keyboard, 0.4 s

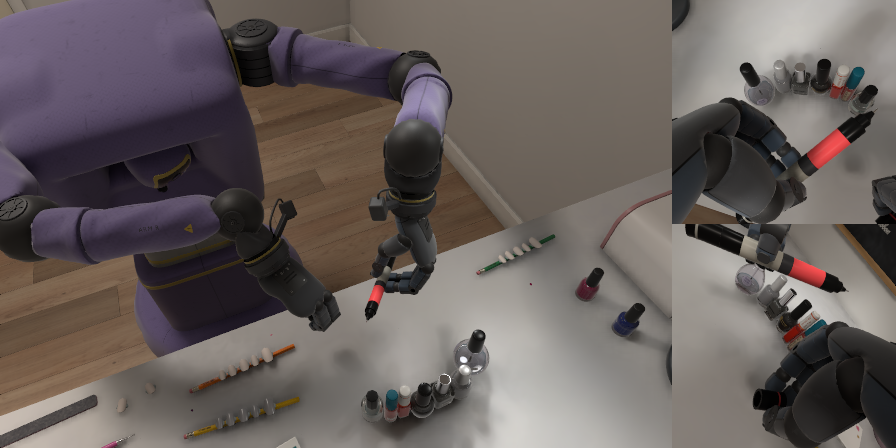R -71 644 359, 3 100 -4, 75 -5 -66, 8, tips 15 25 105, 26 49 106, 7 49 106. L 39 585 387, -58 81 -4, -76 -52 40, 9, tips 17 -27 105, 26 -52 106, 7 -52 106. Camera 1474, -4 77 64, 100 6 0

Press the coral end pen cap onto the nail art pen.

R> a21 r55 s47 k6 q3 l5 x8 thumb 3 14 -9 index 0 -10 -7 middle 0 -6 -3 L> a52 f1 s4 i2 q3 j9 x9
